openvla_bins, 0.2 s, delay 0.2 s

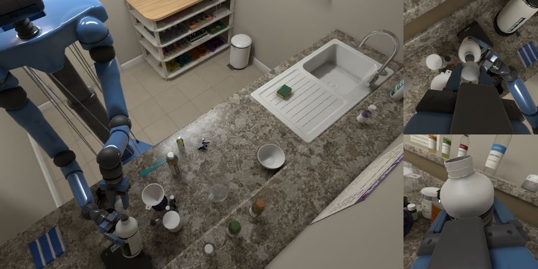R -316 431 980, 90 33 -27, -40 44 -80, 89. L -324 276 888, -1 87 49, -99 -6 8, 41. Base. Camera 1215, -4 -52 -86

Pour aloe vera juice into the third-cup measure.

113 125 131 131 131 141 225 128 128 128 128 128 128 96 128 128 128
